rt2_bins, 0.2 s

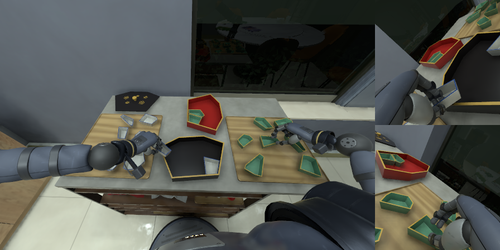R 355 -502 871, 26 21 -94, 96 3 27, 14, tips 15 32 125, 24 62 125, 7 62 125, -10 40 66, -21 39 60. L 441 23 878, 17 -20 -97, -62 74 -26, 0, tips 15 -39 124, 23 -53 125, 7 -52 125, -10 -42 56, -22 -42 51. Base. Head -16 49. Camera 125 -21 1370, 63 -18 -75, -27 -96 0

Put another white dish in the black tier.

0 128 128 128 128 128 128 216 128 128 128 128 128 128 128 128 128 128 128 128 128 128 128 115 106 128 128 128 100 255 128 128 128 128 128 128 128 128 128 128 128 128 128 128 128 128 128 128 128 128
